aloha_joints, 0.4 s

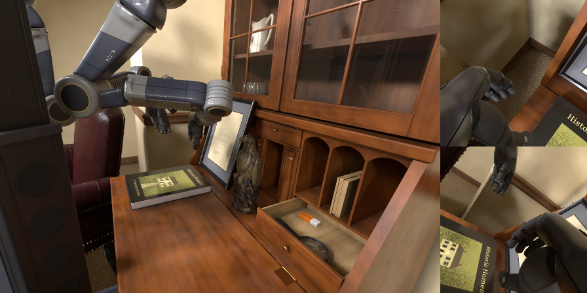R joints 79 -34 -8 121 51 -104 -101, 268 -196 933, 27 23 -94, 77 53 35, 36, tips 15 20 124, 21 72 126, 4 72 125, -12 72 122, -28 74 109. L joints -34 13 11 95 -3 -84 48, 442 13 914, -21 -40 -89, -90 -28 34, 62, tips 15 -11 125, 21 -87 126, 4 -89 125, -12 -90 122, -28 -92 108. Torso joints 699. Camera -335 -458 1127, 92 26 -31, 29 -96 4
[-0.585, 0.221, 0.191, 1.665, -0.044, -1.467, 0.846, 0.64, 0.015, -0.011, 0.125, 0.021, -0.087, 0.126, 0.004, -0.089, 0.125, -0.012, -0.090, 0.122, -0.028, -0.092, 0.108, 1.373, -0.596, -0.133, 2.110, 0.897, -1.814, -1.759, 0.38, 0.015, 0.020, 0.124, 0.021, 0.072, 0.126, 0.004, 0.072, 0.125, -0.012, 0.072, 0.122, -0.028, 0.074, 0.109, 0.699]

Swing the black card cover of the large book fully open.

[-0.573, 0.045, 0.241, 1.633, 0.128, -1.316, 0.976, 0.73, 0.015, -0.004, 0.125, 0.021, -0.089, 0.126, 0.004, -0.090, 0.125, -0.012, -0.090, 0.122, -0.027, -0.092, 0.108, 1.084, -0.583, 0.131, 1.723, 1.096, -1.834, -2.164, 0.35, 0.015, 0.022, 0.124, 0.021, 0.072, 0.125, 0.004, 0.071, 0.125, -0.012, 0.073, 0.122, -0.028, 0.074, 0.109, 0.699]
